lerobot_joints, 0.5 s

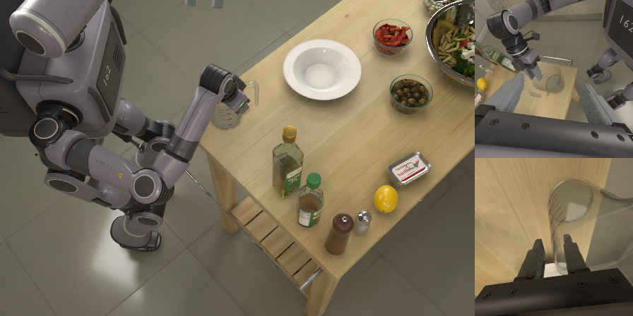R joints 88 28 -62 89 88 -95 14, 503 -91 1018, 17 34 -93, -74 67 10, 33. L joints 109 32 -62 78 -48 91 -68, 417 74 1222, -11 -73 -67, -75 51 -43, 94. Torso joints 302. Camera 609 -853 2116, -8 48 -88, 100 6 -6
{"right_j1.pos": 88.0, "right_j2.pos": 27.9, "right_j3.pos": -62.2, "right_j4.pos": 89.2, "right_j5.pos": 88.4, "right_j6.pos": -94.6, "right_j7.pos": 13.7, "right_grip.pos": 35, "left_j1.pos": 108.7, "left_j2.pos": 31.6, "left_j3.pos": -61.7, "left_j4.pos": 77.8, "left_j5.pos": -48.4, "left_j6.pos": 91.5, "left_j7.pos": -68.0, "left_grip.pos": 100, "t1.pos": 302.4}

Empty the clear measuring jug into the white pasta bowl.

{"right_j1.pos": 88.0, "right_j2.pos": 27.9, "right_j3.pos": -62.2, "right_j4.pos": 89.2, "right_j5.pos": 88.4, "right_j6.pos": -94.6, "right_j7.pos": 13.7, "right_grip.pos": 0, "left_j1.pos": 108.7, "left_j2.pos": 31.6, "left_j3.pos": -61.7, "left_j4.pos": 77.8, "left_j5.pos": -48.4, "left_j6.pos": 91.5, "left_j7.pos": -68.0, "left_grip.pos": 100, "t1.pos": 302.4}
